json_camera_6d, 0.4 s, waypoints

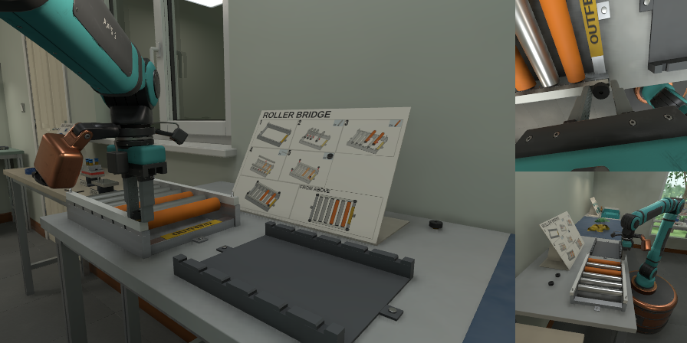R -210 74 597, 2 99 17, 79 9 -61, 33. Camera 248, -1 -99 -16
{"arm": {"position": [-0.210, 0.074, 0.597], "rotation": [0.618, -0.140, 0.773, 0.786, 0.089, -0.612], "gripper": 0.033}}

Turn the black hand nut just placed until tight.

{"arm": {"position": [-0.210, 0.073, 0.597], "rotation": [0.219, -0.169, 0.961, 0.976, 0.024, -0.218], "gripper": 0.033}}
